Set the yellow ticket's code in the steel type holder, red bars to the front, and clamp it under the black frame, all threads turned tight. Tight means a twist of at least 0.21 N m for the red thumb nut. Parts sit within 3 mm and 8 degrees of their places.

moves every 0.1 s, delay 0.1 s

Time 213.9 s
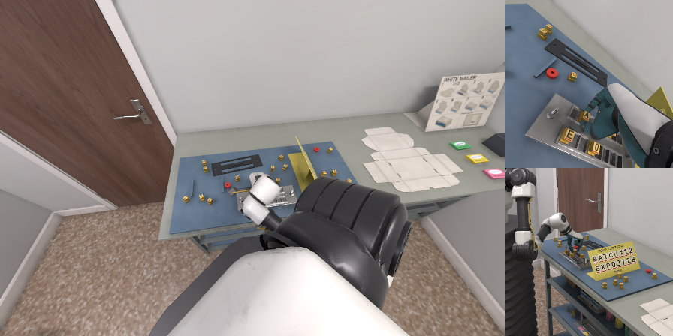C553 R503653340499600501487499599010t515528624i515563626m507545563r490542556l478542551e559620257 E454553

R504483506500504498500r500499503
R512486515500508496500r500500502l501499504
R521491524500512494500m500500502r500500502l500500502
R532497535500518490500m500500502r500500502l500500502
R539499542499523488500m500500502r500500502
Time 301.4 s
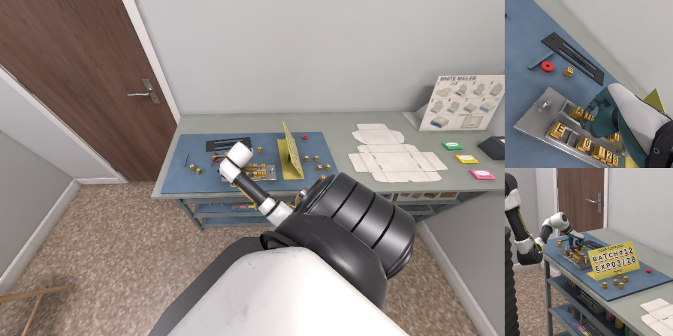C553 R488653374506600501497500600004t516533624i516559626m507546562r490544556l478542551e534624288 E454553

Rt500497500i499503500
Rt500495500i499505500
R499495499t500493500i499508499m500499505r500498503l500498504
R500490500t500496500i500506499m500498507r500499503l500499503
R501484503i500503500m500497506r500498506l501498506
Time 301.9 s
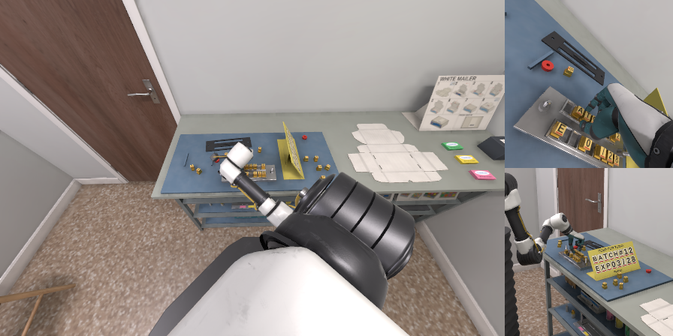C553 R488653374506600501497500600012t515528624i515564626m507545563r490543557l478541551e534624288 E454553

R505482507500502500500m499499505r500499503l500500503
R511485517500505500500m499500505l500500503
R518492527500508501500r500500502l500500502
R527496540500511502500
R533498548500514503500m500501502
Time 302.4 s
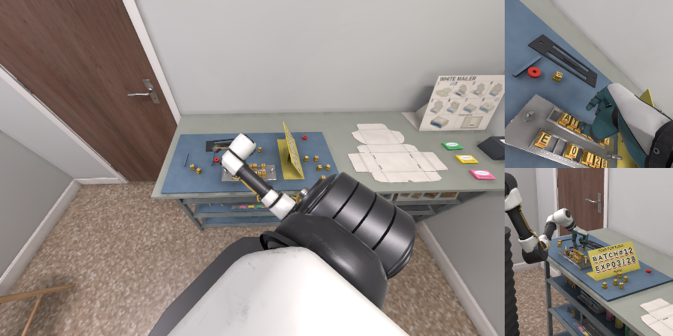C553 R491648379506600500501500600015t515526624i515568626m506543572r490541562l478540557e538621296 E454553

R534499551500515503500r500500502l501500501
R532502547501514502500
R525507538501511502500
R519512527501508501500r500499501l500499501
R511513515501505501500
